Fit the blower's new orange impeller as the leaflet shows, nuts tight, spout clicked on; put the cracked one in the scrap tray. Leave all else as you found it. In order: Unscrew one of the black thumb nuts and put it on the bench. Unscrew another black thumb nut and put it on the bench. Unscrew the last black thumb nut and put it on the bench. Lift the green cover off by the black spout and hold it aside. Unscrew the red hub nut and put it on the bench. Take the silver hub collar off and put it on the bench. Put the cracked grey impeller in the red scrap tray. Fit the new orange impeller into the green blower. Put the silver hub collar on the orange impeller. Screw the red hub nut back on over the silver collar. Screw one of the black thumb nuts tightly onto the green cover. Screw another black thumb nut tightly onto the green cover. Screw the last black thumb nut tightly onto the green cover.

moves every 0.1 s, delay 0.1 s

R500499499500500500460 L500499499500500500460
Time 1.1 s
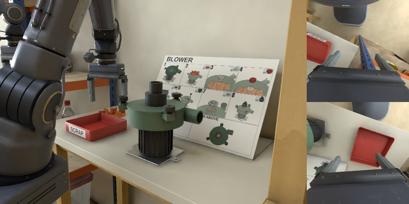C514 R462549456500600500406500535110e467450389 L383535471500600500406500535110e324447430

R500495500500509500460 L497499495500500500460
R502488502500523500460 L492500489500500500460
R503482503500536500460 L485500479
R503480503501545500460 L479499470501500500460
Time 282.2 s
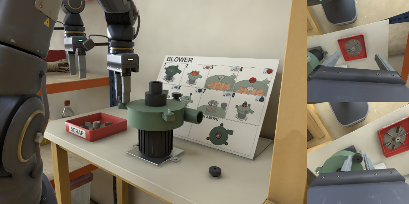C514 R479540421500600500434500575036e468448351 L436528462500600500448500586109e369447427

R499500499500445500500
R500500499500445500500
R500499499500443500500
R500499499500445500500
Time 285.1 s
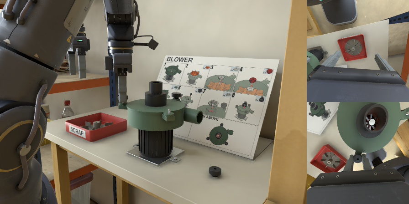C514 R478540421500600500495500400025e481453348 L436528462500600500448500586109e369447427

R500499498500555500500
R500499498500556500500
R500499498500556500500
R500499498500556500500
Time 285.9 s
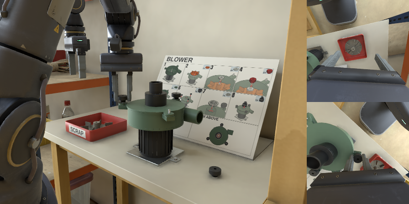C514 R479540421500600500401500516025e471449350 L436528463500600500448500586109e369447427

R500499498500556500500
R499499498500556500500
R499499498500556500500
R499499498500555500500
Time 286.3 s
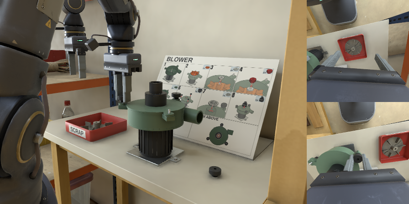C514 R479540421500600500448500585025e465448351 L436528462500600500448500586109e369447427

R499499498500555500500
R499499498500556500500
R499499498500555500500
R499499498500555500500
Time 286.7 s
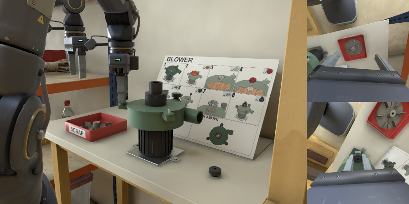C514 R479540421500600500528500596025e460447353 L436528462500600500448500586109e369447427

R499499499500556500500
R499499499500555500500
R499499499500551500511
R499499499500532500500
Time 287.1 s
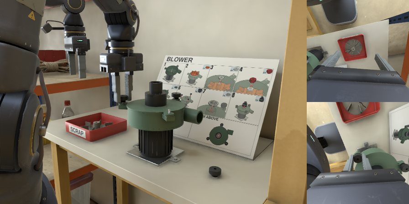C514 R479540421500600500590500544025e453447355 L436528462500600500448500586109e369447427

R499499499500511500500
hold
hold
hold
R500500499500476500500
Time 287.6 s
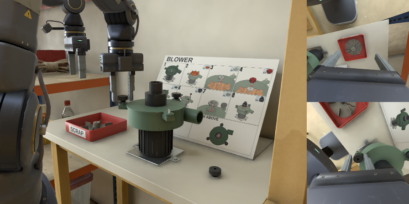C514 R479540421500600500594500535036e452447356 L436528462500600500448500586109e369447427

R500500499500453500500
R501499499501445500500
R500499498500445500500
R500499498500445500500
